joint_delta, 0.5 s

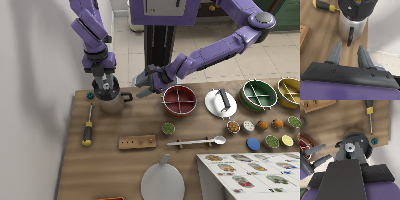R joints 153 12 13 97 -5 -60 32, 552 -223 189, 16 1 -99, 2 -100 0, 27. L joints 88 26 82 93 100 40 -40, 517 -105 100, 9 -76 -64, -99 -11 0, 45. Torso joints 703. Base. Camera 895 -59 674, -50 0 -87, -2 100 1

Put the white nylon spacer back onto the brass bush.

R579512458640419662476497 L501500500500499500501500 B500500500
